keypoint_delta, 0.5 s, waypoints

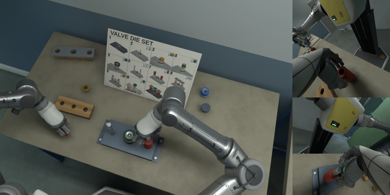R 2 992 281, 0 100 1, -87 0 -50, 47, tips 13 19 134, 26 82 136, 6 83 136, -11 44 71. L -386 1080 347, 0 100 0, -77 0 64, 48, tips 13 -19 134, 25 -83 136, 6 -84 136, -11 -44 71. Base. Camera 1157, 0 91 41, 100 1 0

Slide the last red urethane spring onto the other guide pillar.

R588500528510500488490500511t500500500i500500500m500500500r500500499 L500502500515500489487500512t501494499i500510500m500511500r500500500 B500500500
